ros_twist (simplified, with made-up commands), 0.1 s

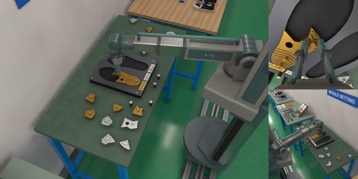R 653 305 905, 0 0 -100, 83 -56 0, 24. Base. Camera -13 1063 2009, 36 -50 -79, -82 -58 -1

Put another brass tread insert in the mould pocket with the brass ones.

twist: {linear: {x: -0.002, y: 0.011, z: 0.130}, angular: {x: 0.00, y: 0.00, z: 0.00}}
gripper: {position: 0.029}
cmd_vel: {linear: {x: 0.000, y: 0.000}, angular: {z: 0.00}}
